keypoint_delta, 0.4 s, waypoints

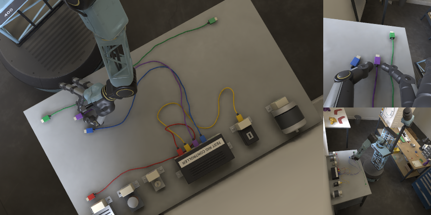R -282 1462 102, -59 74 -31, -51 -5 86, 20, tips 0 -22 176, 30 124 157, 0 21 178, -30 125 157. Base. Camera 1486, 0 100 8, 100 0 0

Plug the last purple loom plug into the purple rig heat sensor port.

R500501501495500509506501491t500505500i500500500m500493500r500500499 B500500500
